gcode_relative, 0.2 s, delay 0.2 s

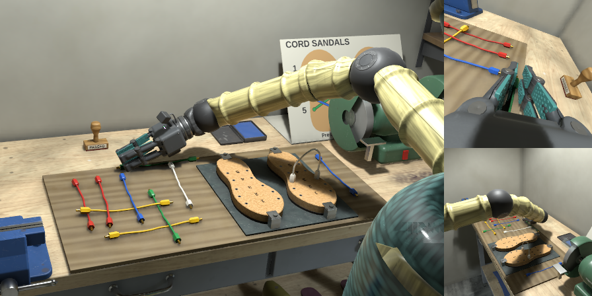R 1010 -105 889, 25 87 -42, 96 -27 0, 13. Camera -191 627 1652, 67 -58 -46, -62 -78 8

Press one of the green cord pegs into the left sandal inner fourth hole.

G91 G1 X-1.8 Y-1.8 Z16.5 A-0.3 B0.0 C0.1 S0.4
